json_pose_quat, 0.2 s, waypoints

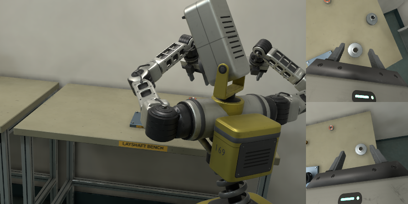R 438 -431 237, 58 -30 -76, -47 -88 -1, 74. L 477 -187 223, 19 -51 -84, -93 -37 1, 72. Base. Camera -818 707 635, 84 -44 -32, -44 -90 8
{"right": {"position": [0.438, -0.431, 0.237], "rotation": [0.081, 0.909, -0.228, 0.338], "gripper": 0.074}, "left": {"position": [0.477, -0.187, 0.223], "rotation": [0.164, 0.792, -0.539, 0.234], "gripper": 0.072}, "base": [0.000, 0.000, 0.000]}

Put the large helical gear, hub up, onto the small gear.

{"right": {"position": [0.438, -0.430, 0.237], "rotation": [0.082, 0.910, -0.228, 0.338]}, "left": {"position": [0.478, -0.186, 0.223], "rotation": [0.165, 0.792, -0.539, 0.235]}, "base": [0.000, 0.000, -0.033]}
